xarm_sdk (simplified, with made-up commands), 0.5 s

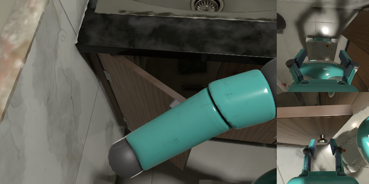R 406 -274 738, -34 -55 -77, -85 52 0, 45. L 437 -5 699, 0 0 -100, 0 -100 0, 96. Camera 403 -50 1401, 15 -42 -89, -98 -15 -10
right.set_servo_cartesian([406.0, -274.4, 737.9, 179.8, -39.9, -121.4])
right.set_gripper_position(399)
left.set_servo_cartesian([436.8, -5.4, 699.3, 180.0, 0.1, 0.0])
left.set_gripper_position(850)

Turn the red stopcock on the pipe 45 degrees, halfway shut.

right.set_servo_cartesian([411.6, -266.9, 830.1, 179.5, -31.3, -111.2])
left.set_servo_cartesian([436.7, -5.4, 699.4, 180.0, 0.0, 0.0])
